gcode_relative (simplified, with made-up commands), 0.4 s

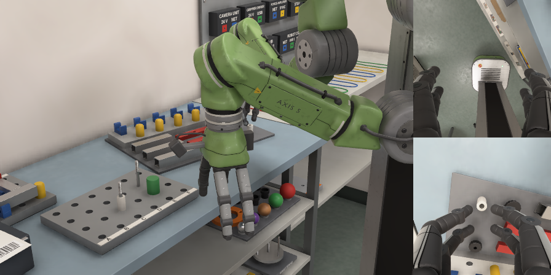R 108 -550 59, 1 0 -100, 79 61 1, 27, tips 18 -22 147, 18 21 147, -18 21 147, -18 -21 147. L 373 109 154, 0 0 -100, 0 -100 0, 126, tips 18 74 147, 18 -74 147, -18 -74 147, -18 74 147. Base. Camera 603 868 606, -24 -90 -38, -96 26 -2

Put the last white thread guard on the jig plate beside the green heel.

T1 G91 G1 X0.2 Y1.0 Z-2.3 A0.0 B0.0 C0.0 S27.3
